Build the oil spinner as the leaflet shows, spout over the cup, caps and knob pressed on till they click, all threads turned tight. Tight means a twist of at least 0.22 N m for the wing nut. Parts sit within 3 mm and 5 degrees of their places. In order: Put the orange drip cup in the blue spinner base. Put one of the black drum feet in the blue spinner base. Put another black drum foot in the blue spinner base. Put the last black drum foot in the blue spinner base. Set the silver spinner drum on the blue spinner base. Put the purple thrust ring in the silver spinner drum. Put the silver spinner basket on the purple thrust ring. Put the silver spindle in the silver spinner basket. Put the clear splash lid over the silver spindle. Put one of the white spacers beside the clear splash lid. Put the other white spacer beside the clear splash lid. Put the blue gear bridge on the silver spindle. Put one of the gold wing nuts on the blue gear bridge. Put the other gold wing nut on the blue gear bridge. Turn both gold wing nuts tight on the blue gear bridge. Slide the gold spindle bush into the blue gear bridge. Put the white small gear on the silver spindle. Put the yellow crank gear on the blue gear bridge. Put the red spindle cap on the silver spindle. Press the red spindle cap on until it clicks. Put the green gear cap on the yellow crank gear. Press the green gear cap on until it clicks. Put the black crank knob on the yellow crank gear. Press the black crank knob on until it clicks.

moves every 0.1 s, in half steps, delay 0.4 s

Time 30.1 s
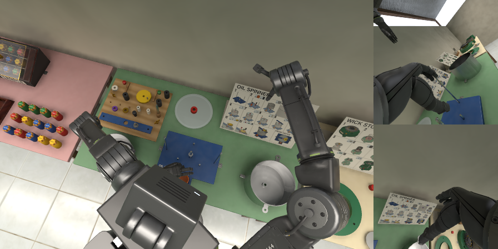C569 R581658341500600500571500570080t513490603i518589604m503590605r489590602l476588586e572618249 L508757288555582515420557479063t513499604i520423605m505423605r492467555l482467550e411712325

L500498496
L502498495
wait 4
L504496498498502496500
L515486499497508490500
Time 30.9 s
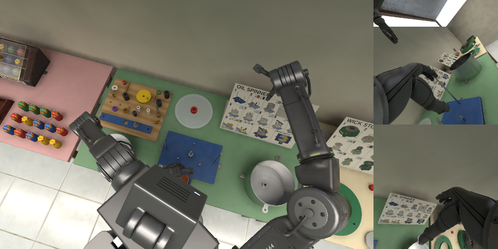C569 R581658341500600500571500570080t513490603i518589604m503590605r489590602l476588586e572618249 L508756288555582515421557479063t513499604i520423605m505423605r492467555l482467550e411712325

L532472501492516481500e514490526
L549456498487528473500e524484539
L560444497480542468500e531474552
L561436494479556470500e532462558
L552438494478568480500e533448564
L539446501482574496500e534436566
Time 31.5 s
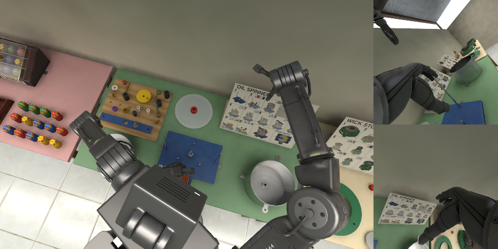C569 R581658341500600500571500570080t513490603i518589604m503590605r489590602l476588586e572618249 L511754288561579510423561482063t513499604i520423605m505423605r492467555l482467550e413711327

L523464517488572520500e530426563
L509482545498562542500e525416559
L496496580508544564500e516410550
L487500619518518579500e508408539
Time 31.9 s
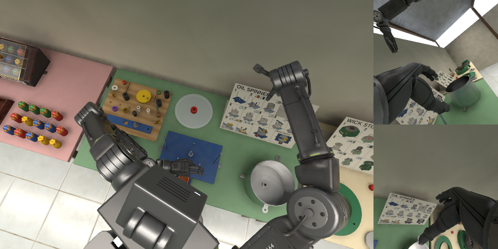C569 R581658341500600500571500570080t513490603i518589604m503590605r489590602l476588586e572618249 L521744286571568481430571495063t513499604i520423605m505423605r492467555l482467550e418704337

L483494653527488586500e499412528
L480480680534460582500e491418516
L478462692537436571500e486428508
L474444690535422556500e482436501
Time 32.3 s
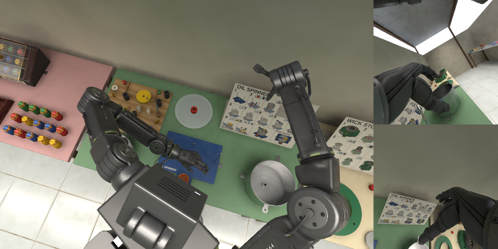C569 R581658341500600500571500570080t513490603i518589604m503590605r489590602l476588586e572618248 L522741293545580460419555519063t513499604i520423605m505423605r492467555l482467550e421690345

L473434675533418539500e482448496
L473430647528424526500e484460495
L477438613524436514500e491472496
L483454573516456509500
